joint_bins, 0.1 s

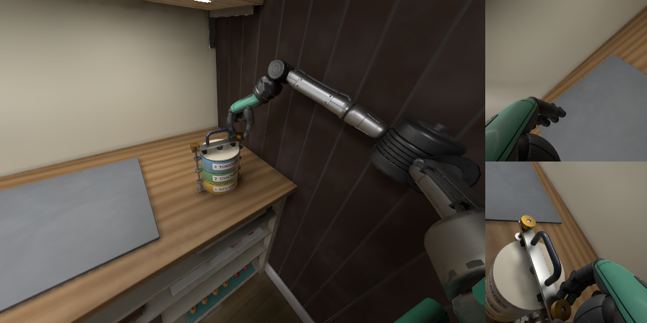R joints 96 46 -73 70 100 -72 -28, 636 -230 197, 0 -1 -100, 65 76 0, 22, tips 15 27 125, 24 63 126, 7 65 126, -10 40 66, -22 39 59. L joints 100 85 -54 124 84 -97 46, 419 332 313, 0 0 -100, -98 -17 0, 96, tips 15 12 123, 21 -106 124, 4 -106 125, -13 -107 122, -28 -104 102. Torso joints 226. Base. Camera 150 -33 462, 74 -32 -59, -36 -93 5

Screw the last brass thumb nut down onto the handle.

132 131 122 142 104 131 176 15 129 131 127 128 127 127 128 126 127 128 128 127 129 128 126 128 128 128 128 128 128 128 255 128 128 128 128 128 128 128 128 128 128 128 128 128 128 128 128 128 128 128
